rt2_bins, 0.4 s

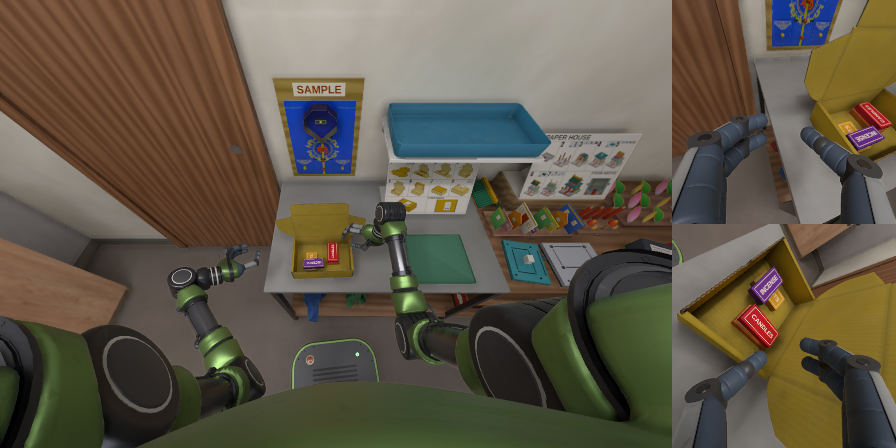R 519 -103 948, 29 67 -69, 51 50 70, 36, tips 0 -27 145, 12 25 146, -12 26 146. L 502 277 953, 78 -38 -50, -43 -90 0, 36, tips 0 27 145, 12 -26 146, -12 -26 147. Base. Head -6 57. Camera 102 -7 1725, 54 -5 -84, -10 -99 0

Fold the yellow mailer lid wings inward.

0 131 121 129 158 146 82 182 128 128 128 128 128 128 128 128 128 128 128 128 128 128 128 182 128 128 128 128 128 128 128 128 128 128 128 128 128 128
